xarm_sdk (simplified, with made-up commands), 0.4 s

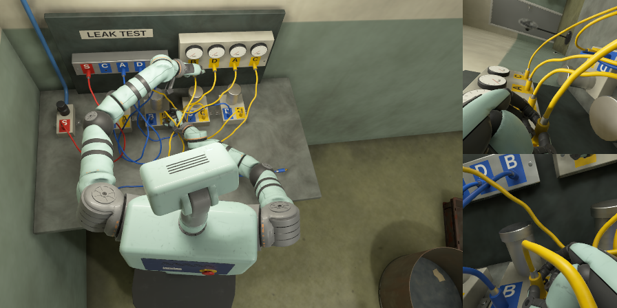R 527 147 61, 13 86 -50, 99 -14 2, 0, tips 16 28 91, 15 50 92, 5 29 66. L 658 39 205, 52 -6 -85, -21 96 -20, 0, tips 15 -27 90, 15 -49 92, 5 -29 67. Base. Camera -197 18 1340, 42 -11 -90, 4 -99 14
right.set_servo_cartesian([527.4, 147.5, 60.5, 177.6, -60.3, 83.9])
right.set_gripper_position(0)
right.move_thumb(16.4, 27.9, 90.6)
right.move_index(15.4, 49.6, 92.2)
right.move_middle(4.6, 28.7, 66.0)
left.set_servo_cartesian([658.2, 39.4, 205.0, -166.8, 28.6, -161.0])
left.set_gripper_position(0)
left.move_thumb(14.9, -27.5, 89.5)
left.move_index(15.4, -49.1, 91.8)
left.move_middle(5.2, -28.6, 66.8)
base.move(0.0, 0.0, 0.0)

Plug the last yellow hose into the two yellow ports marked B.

right.set_servo_cartesian([526.9, 147.0, 59.2, 177.7, -60.2, 83.8])
right.move_thumb(17.8, 49.2, 76.4)
right.move_index(20.0, 28.1, 75.9)
right.move_middle(4.6, 28.7, 66.1)
left.set_servo_cartesian([666.3, 41.2, 205.0, -166.3, 28.3, -160.8])
left.move_thumb(16.5, -37.8, 85.5)
left.move_index(17.5, -38.0, 85.4)
left.move_middle(5.2, -28.5, 66.8)
base.move(0.0, 0.1, 0.0)
